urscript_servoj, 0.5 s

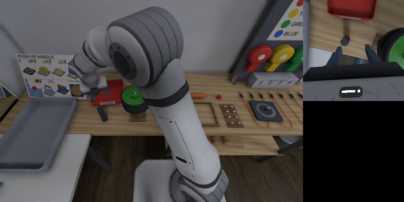R joints -49 26 100 -12 45 -143, 456 410 223, 22 4 -98, 33 -94 4, 60. Torso joints 517. Base. Camera -1 150 742, 63 0 -78, -1 -100 0
servoj([-0.8578, 0.4573, 1.7446, -0.2019, 0.7785, -2.4883])
rq_move(115)
set_torso([0.517])
set_base([0.000, 0.000, 0.0000])

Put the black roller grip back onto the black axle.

servoj([-0.8544, 0.6885, 1.5819, -0.0122, 0.8648, -2.7506])
set_base([0.000, 0.000, -0.0002])
